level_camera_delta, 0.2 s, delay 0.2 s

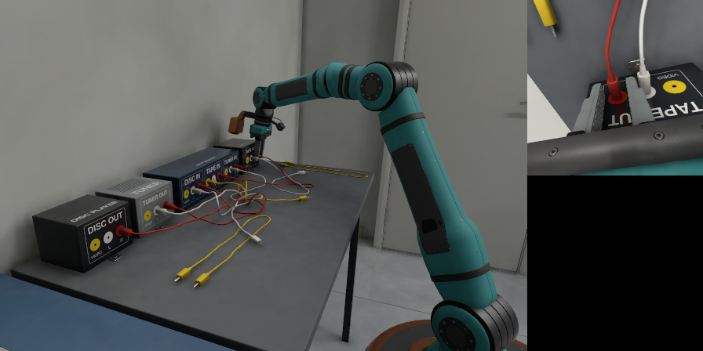R -18 338 1391, -12 99 6, -38 0 -93, 28. Camera 1198, 0 29 96, 100 -1 0

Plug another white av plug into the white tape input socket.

R510477495500503500500
